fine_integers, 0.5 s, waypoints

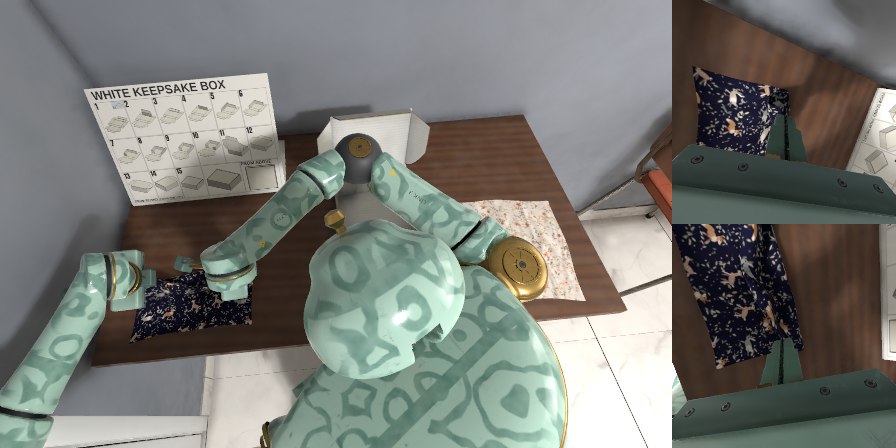R 505 113 68, 39 2 -92, 82 -47 33, 2. L 615 283 66, 39 3 -92, 81 -48 33, 2. Base. Camera 140 94 764, 40 -29 -87, -62 -79 -2
50492,11261,6755,24907,15036,5181,223,61530,28314,6580,25082,14891,5231,224,0,0,0

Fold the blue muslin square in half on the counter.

51435,11752,6830,25058,14806,5184,166,62797,28638,6669,25142,14659,5245,172,-837,-1377,164
